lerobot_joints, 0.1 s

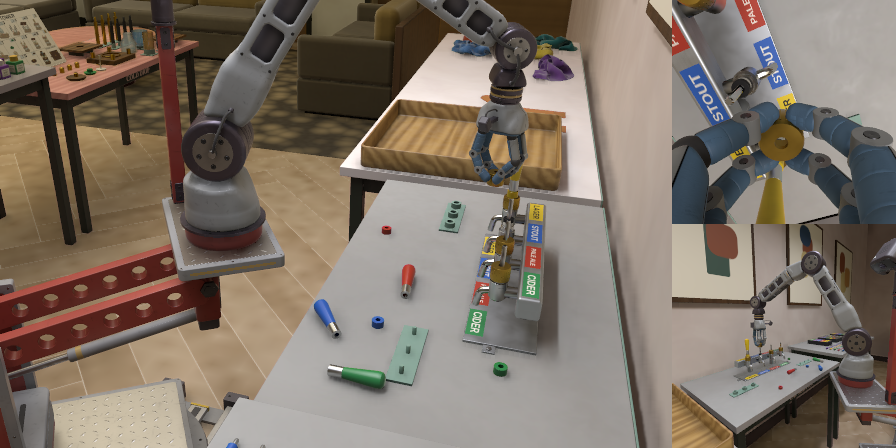R joints 20 24 98 0 57 -145, 828 -185 202, 1 0 -100, -58 82 0, 4, tips 20 -11 145, 18 9 145, -18 8 145, -18 -11 145. Torso joints 316. Base. Camera 129 -1254 700, 29 85 -45, 95 -31 2
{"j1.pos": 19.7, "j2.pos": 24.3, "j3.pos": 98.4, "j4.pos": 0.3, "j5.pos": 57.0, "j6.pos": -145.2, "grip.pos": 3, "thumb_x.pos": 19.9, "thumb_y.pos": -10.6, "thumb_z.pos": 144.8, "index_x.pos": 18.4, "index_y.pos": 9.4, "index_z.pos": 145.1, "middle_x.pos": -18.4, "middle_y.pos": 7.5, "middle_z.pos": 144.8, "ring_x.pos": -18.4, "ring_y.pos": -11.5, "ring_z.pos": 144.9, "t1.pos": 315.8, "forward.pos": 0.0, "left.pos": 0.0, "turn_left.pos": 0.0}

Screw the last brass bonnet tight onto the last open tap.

{"j1.pos": 22.7, "j2.pos": 26.3, "j3.pos": 94.5, "j4.pos": -0.3, "j5.pos": 58.6, "j6.pos": -159.8, "grip.pos": 0, "thumb_x.pos": 18.3, "thumb_y.pos": 7.3, "thumb_z.pos": 135.4, "index_x.pos": 19.4, "index_y.pos": -18.6, "index_z.pos": 129.1, "middle_x.pos": -17.4, "middle_y.pos": -17.5, "middle_z.pos": 130.7, "ring_x.pos": -17.4, "ring_y.pos": 16.5, "ring_z.pos": 129.8, "t1.pos": 315.7, "forward.pos": 0.0, "left.pos": 0.0, "turn_left.pos": 0.0}
